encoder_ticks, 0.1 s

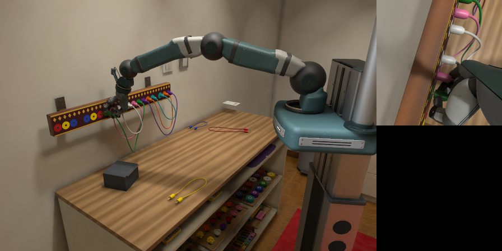R joints 9 67 45 46 136, 842 -107 1102, 76 30 -58, -39 -50 -77, 2, tips 16 35 106, 18 58 108, 7 45 62. Torso joints 820. Base. Camera 343 984 1506, 12 -92 -37, -99 -13 0
2148,2812,2558,2571,3600,2,16,35,106,18,58,108,7,45,62,820,0,0,2048

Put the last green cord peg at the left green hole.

2148,2808,2563,2567,3599,0,21,57,91,23,36,92,7,45,63,820,0,0,2048
